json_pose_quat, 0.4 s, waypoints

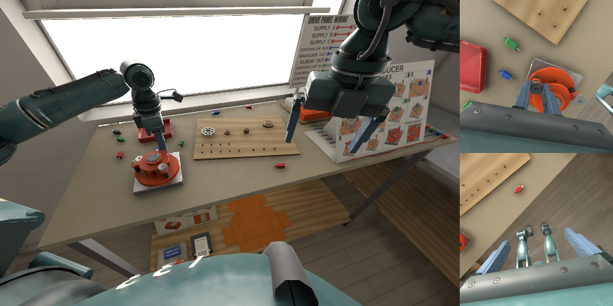R 408 -86 219, 0 0 -100, 0 -100 0, 110. L 450 339 86, 0 0 -100, -78 -62 0, 23. Base. Camera 109 22 428, 71 19 -68, 26 -97 0
{"right": {"position": [0.408, -0.086, 0.219], "rotation": [0.000, -1.000, 0.000, 0.000], "gripper": 0.110}, "left": {"position": [0.450, 0.339, 0.086], "rotation": [0.002, -0.901, 0.435, -0.001], "gripper": 0.023}, "base": [0.000, 0.000, 0.000]}

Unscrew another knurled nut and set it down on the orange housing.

{"left": {"position": [0.453, 0.337, 0.101], "rotation": [0.001, -0.867, 0.498, -0.002], "gripper": 0.019}}
